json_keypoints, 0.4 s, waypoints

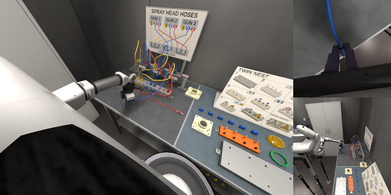R 519 378 59, -17 8 -98, -50 -86 1, 13. Base. Camera 236 42 595, 56 36 -75, 53 -85 0
{"arm": {"points": [538.5, 367.8, 176.6, 527.0, 392.2, 58.5, 510.2, 363.3, 58.9]}, "base": [0.0, 0.0, 0.000]}

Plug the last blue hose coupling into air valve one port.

{"arm": {"points": [551.9, 402.0, 191.3, 566.8, 401.2, 71.8, 556.5, 383.8, 72.4]}}
